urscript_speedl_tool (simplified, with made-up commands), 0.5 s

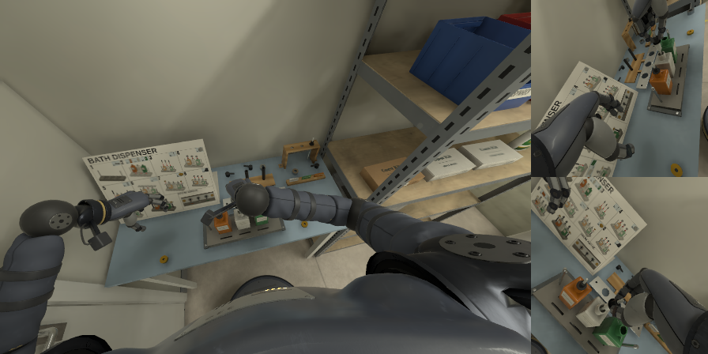R -91 536 268, 0 100 1, -48 -1 88, 1, tips 15 36 124, 16 59 125, 7 45 63, -10 43 56, -22 42 51. L -351 524 214, 0 100 0, -52 0 -85, 62, tips 15 -8 125, 24 -85 125, 6 -85 125, -10 -40 66, -21 -39 60. Base. Camera 739, 0 82 57, 100 0 0

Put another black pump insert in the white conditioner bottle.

right: speedl(in_tool([0.000, 0.000, 0.033, 0.00, 0.00, 0.00]), a=5)
right: rq_move(255)
right: set_thumb([0.000, 0.000, 0.000])
right: set_index([0.000, 0.000, 0.000])
right: set_middle([0.000, 0.000, 0.000])
right: set_ring([0.000, 0.000, 0.000])
right: set_little([0.000, 0.000, 0.000])
left: speedl(in_tool([0.000, 0.000, 0.000, 0.00, 0.00, 0.00]), a=5)
left: rq_move(92)
left: set_thumb([0.000, 0.000, 0.000])
left: set_index([0.000, 0.000, 0.000])
left: set_middle([0.000, 0.000, 0.000])
left: set_ring([0.000, 0.000, 0.000])
left: set_little([0.000, 0.000, 0.000])
set_base([0.000, 0.000, 0.000])
